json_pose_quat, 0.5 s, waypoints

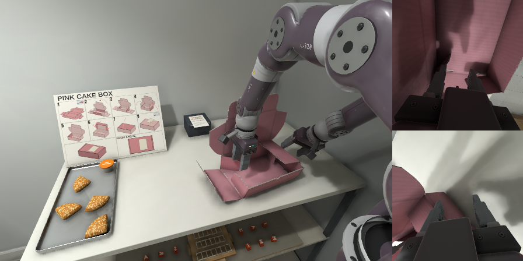R 542 -115 931, 55 9 -83, -43 -82 -37, 63. L 521 127 939, 2 1 -100, -100 -5 -2, 47. Base. Camera 33 424 1418, 82 -22 -53, -26 -96 -1
{"right": {"position": [0.542, -0.115, 0.931], "rotation": [0.125, -0.917, 0.270, -0.264], "gripper": 0.063}, "left": {"position": [0.521, 0.127, 0.939], "rotation": [0.010, -0.726, 0.688, -0.006], "gripper": 0.047}, "base": [0.000, 0.000, 0.000]}

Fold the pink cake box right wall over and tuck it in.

{"right": {"position": [0.553, -0.107, 0.919], "rotation": [0.074, -0.942, 0.118, -0.306], "gripper": 0.049}, "left": {"position": [0.518, 0.127, 0.932], "rotation": [-0.001, -0.723, 0.691, 0.000], "gripper": 0.046}}
